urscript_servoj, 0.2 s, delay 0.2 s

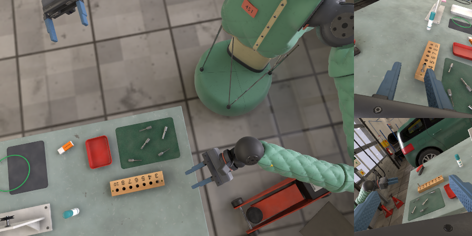R joints 3 66 23 122 -57 47 -14, 635 -431 327, 57 82 -7, 75 -56 -35, 110. L joints 55 53 -52 129 35 -59 -137, 761 149 167, 82 -40 -42, -46 -88 -6, 38. Torso joints 551. Camera 783 105 1066, -17 -13 -98, -60 80 0
servoj([0.0469, 1.1444, 0.4043, 2.1343, -0.9907, 0.8245, -0.2483]) # right
rq_move(0) # right
servoj([0.9650, 0.9288, -0.9118, 2.2538, 0.6095, -1.0312, -2.3935]) # left
rq_move(166) # left
set_torso([0.551])

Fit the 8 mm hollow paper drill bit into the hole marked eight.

servoj([0.0477, 1.1456, 0.4045, 2.1356, -0.9906, 0.8235, -0.2467]) # right
servoj([0.9515, 0.8186, -0.9847, 2.1586, 0.6237, -1.0248, -2.4179]) # left
rq_move(176) # left
